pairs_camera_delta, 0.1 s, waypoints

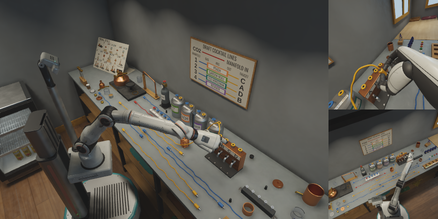R 322 175 1329, 50 16 85, 78 34 -53, 3, tips 25 49 154, 26 82 157, 9 65 88, -15 62 79, -32 60 72. Base. Camera 2029, -6 -79 -61

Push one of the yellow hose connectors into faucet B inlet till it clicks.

position x=+3 y=+4 z=+0 rotation rx=+0.2 ry=-0.2 rz=+0.1 grip=-3 thumb thumb_x=+1 thumb_y=+10 thumb_z=-4 index index_x=+2 index_y=-10 index_z=-5 middle middle_x=+0 middle_y=+0 middle_z=+0 ring ring_x=+0 ring_y=+0 ring_z=-1 little little_x=+1 little_y=+0 little_z=+0 | base forward=+1 left=-2 turn_left=+0.0
